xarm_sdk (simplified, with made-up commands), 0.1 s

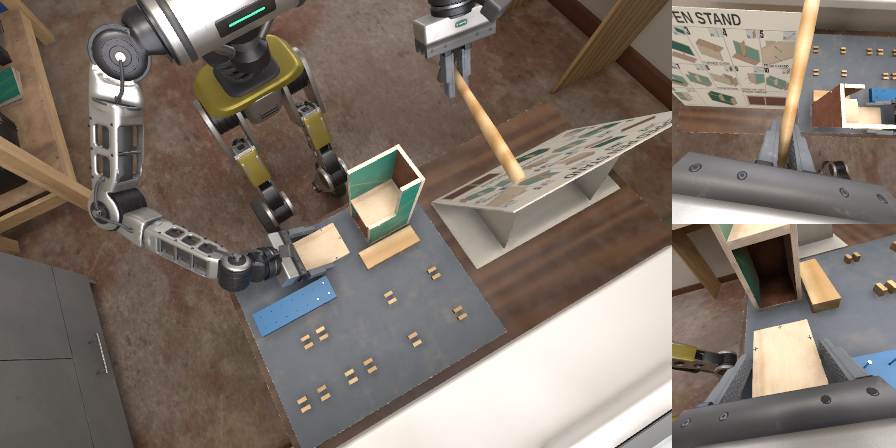R 450 -106 29, 8 82 -57, 99 -10 0, 91. L 431 226 318, 46 -4 -88, -26 -96 -9, 13. Base. Camera 686 -160 806, -32 15 -94, 56 83 -6
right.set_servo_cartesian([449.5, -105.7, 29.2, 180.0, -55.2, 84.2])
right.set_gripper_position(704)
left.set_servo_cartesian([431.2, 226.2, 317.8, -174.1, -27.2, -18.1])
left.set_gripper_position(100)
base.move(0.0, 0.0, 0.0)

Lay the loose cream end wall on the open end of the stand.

right.set_servo_cartesian([449.4, -105.8, 29.3, 179.9, -55.2, 84.2])
right.set_gripper_position(585)
left.set_servo_cartesian([431.2, 226.5, 318.3, -174.1, -27.2, -18.1])
left.set_gripper_position(0)
